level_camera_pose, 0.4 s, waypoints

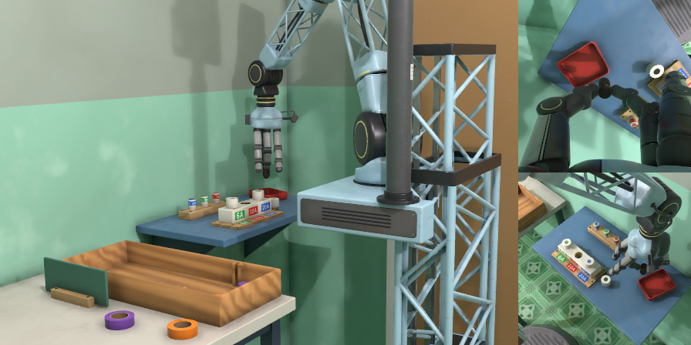R 17 317 2144, -1 100 0, 6 0 -100, 16, tips 0 -21 175, 30 103 173, 0 19 178, -30 95 176. Base. Camera 444, 0 16 99, 100 2 0
R504579786499600500506500400016t500500500i500500500m500500500r500500500 B500500500

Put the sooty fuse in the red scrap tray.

R507585796499600500506500400002t500509497i500505496m500486495
